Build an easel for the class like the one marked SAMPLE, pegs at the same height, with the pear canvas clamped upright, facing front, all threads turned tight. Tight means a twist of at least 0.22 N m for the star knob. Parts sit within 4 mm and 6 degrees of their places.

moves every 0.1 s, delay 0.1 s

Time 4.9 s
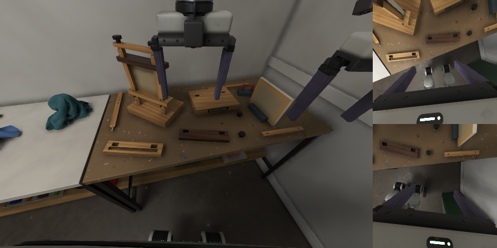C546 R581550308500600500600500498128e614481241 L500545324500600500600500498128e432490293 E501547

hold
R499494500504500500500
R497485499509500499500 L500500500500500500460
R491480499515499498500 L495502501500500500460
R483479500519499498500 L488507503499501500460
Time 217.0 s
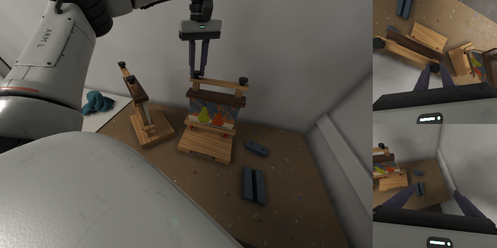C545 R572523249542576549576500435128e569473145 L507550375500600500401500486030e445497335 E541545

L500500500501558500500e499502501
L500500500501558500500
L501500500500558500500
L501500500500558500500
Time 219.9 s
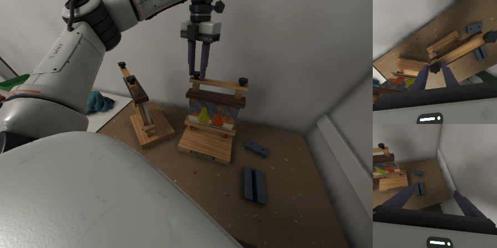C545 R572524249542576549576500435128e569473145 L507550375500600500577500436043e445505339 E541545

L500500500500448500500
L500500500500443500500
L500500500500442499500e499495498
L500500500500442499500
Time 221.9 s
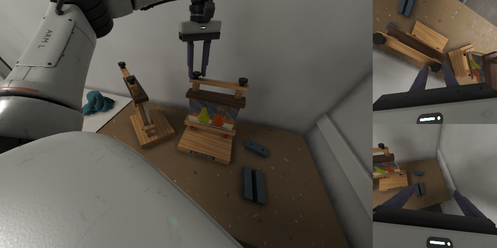C545 R572524249542576549576500435128e569473145 L507551376500600500409500459043e445497336 E541545

L500499500500443500500
L500500500500442500500
L500500500500455500483
L500500500500478500500
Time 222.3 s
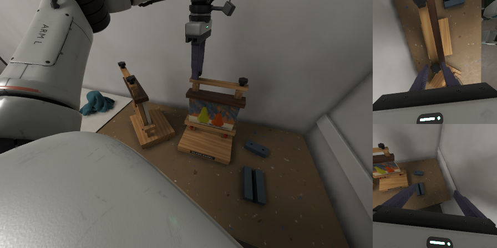C545 R572524249542576549576500435128e569473145 L507550376500600500470500405043e446495334 E541545

hold
hold
hold
hold
L500500500500513500495
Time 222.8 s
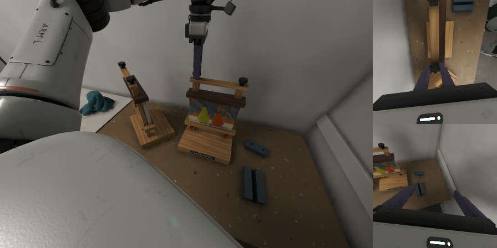C545 R572524249542576549576500435128e569473145 L507550376500600500481500402030e446494334 E541545

L500500500500537500500e499501500
L500500500500553500500
L500500500501558500500
L500500500501559500500
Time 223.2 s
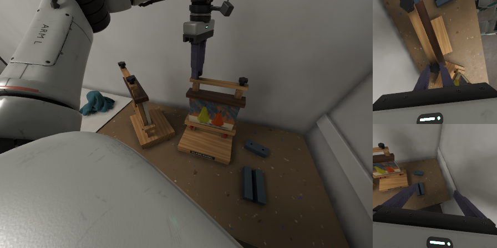C545 R572524249542576549576500435128e569473145 L507550375500600500438500421030e446495334 E541545

L500500501500559500500
L500500501500559500500
L500500500501559500500e498503501
L500500500501559500500
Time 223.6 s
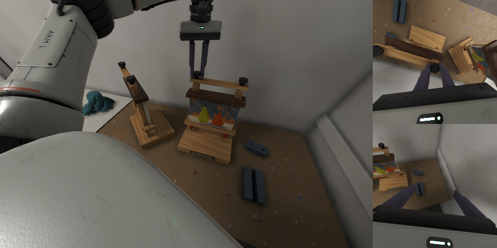C545 R572524249542576549576500435128e569473145 L507550375500600499400500498030e445498336 E541545

L500500500501559500500
L501500501500558500500
L501500501500558500500
L501500500500559500500e498502500
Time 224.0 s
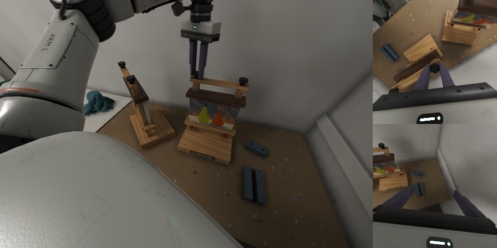C545 R572523249542576549576500435128e569473145 L507550375500600500435500576030e445500337 E541545

L500500500500559499500
L501500500500559499500
L501500500500559500500
L501500500500559500500
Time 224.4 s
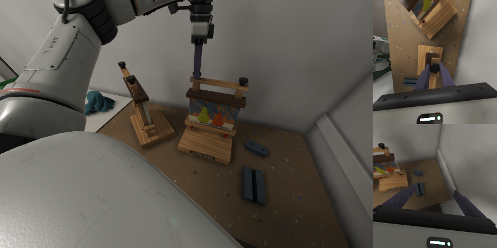C545 R572523249542576549576500435128e569473145 L507550376500600500518500598030e445502338 E541545

L501500500500559499500
L501500500500552500500e499501500
L501500499500540500500
L501500499500532500500
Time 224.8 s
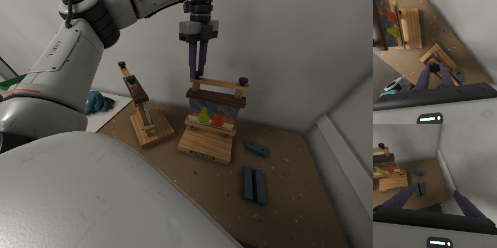C545 R572524249542576549576500435128e569473145 L507550376500600500585500552030e445503338 E541545

L501500500500530500500
L501500500500530500500
L501500500500530500500
L501500499500530500500
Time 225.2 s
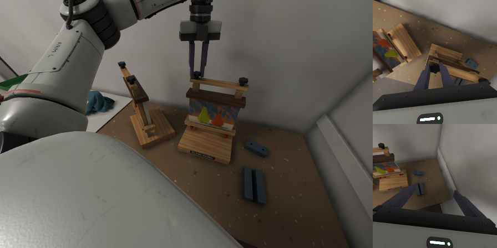C545 R572524249542576549576500435128e569473145 L507551376500600500600500509030e445504339 E541545

L501500499500530500500
L501500499500524500500
hold
hold
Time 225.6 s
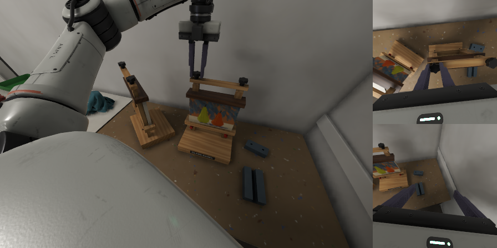C545 R572524249542576549576500435128e569473145 L507551376500600500595500470030e445505339 E541545

L501500500500503500500
hold
hold
L501500499500502500520
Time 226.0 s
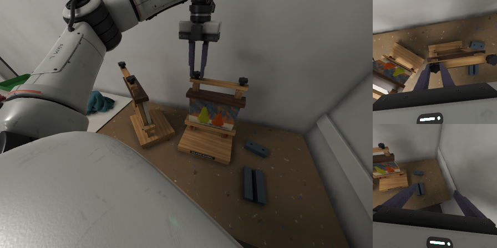C545 R572524249542576549576500435128e569473145 L507551376500600500595500468030e446505339 E541545

hold
hold
L500500500500501500500
hold
hold
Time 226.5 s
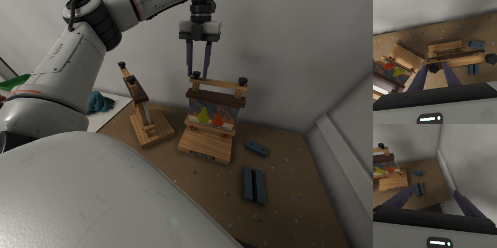C545 R572524249542576549576500435128e569473145 L507550375500600500594500466050e445505339 E541545

L499495500
L500484500
L499480496
L496485489e494491496
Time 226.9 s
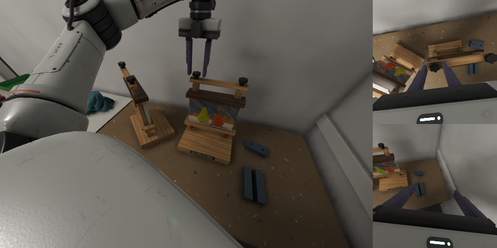C545 R572524249542576549576500435128e569473145 L507547375500600500594500466050e446504339 E541545

L492492480e483491495
L488497470e475493495
L486499462e471496495
L485500459e472499495
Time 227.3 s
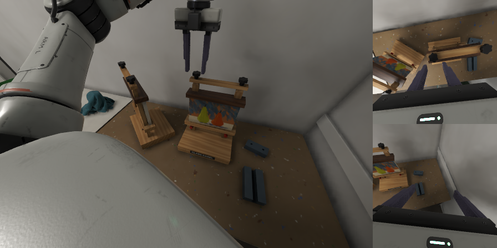C545 R572523249542577549576500435128e569473145 L504543367500600501594500466050e440500337 E541545

L486501460
L488500464
L491500475
L495500489
